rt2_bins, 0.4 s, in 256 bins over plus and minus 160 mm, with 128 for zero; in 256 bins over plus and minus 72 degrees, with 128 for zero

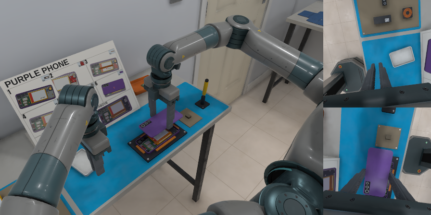R 550 75 914, 0 -1 -100, -100 2 0, 79. L 513 373 938, 0 0 -100, 100 -2 0, 13. Base. Camera 83 537 1545, 53 -53 -66, -70 -71 0

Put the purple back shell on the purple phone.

0 118 147 113 128 128 128 118 128 128 128 128 128 128 230 128 128 128
